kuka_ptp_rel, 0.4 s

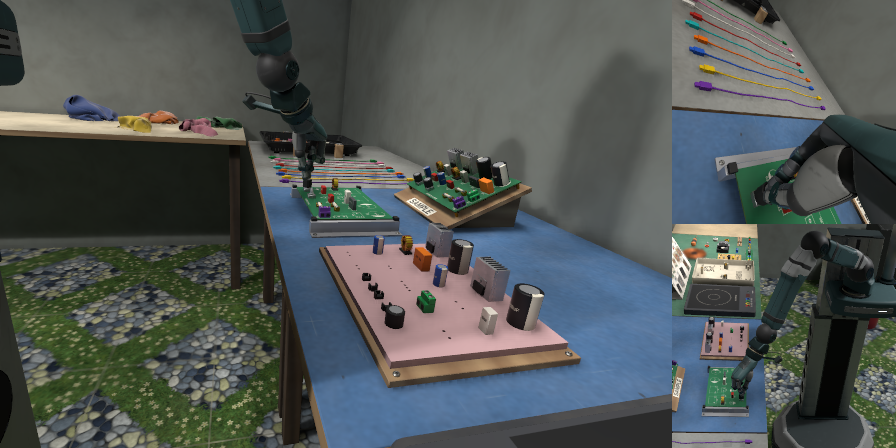R joints 51 56 97 -10 0, 454 -471 867, 1 -2 -100, 62 -78 2, 0, tips 15 39 125, 18 49 125, 6 45 64. Torso joints 725. Base. Camera -373 -308 1044, 91 -26 -33, -25 -97 8

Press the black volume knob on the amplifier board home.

PTP_REL {A1 0.04, A2 -2.56, A3 1.50, A4 0.92, A5 -0.03}
SET_middle({middle_x 0.0, middle_y 0.2, middle_z -1.6})
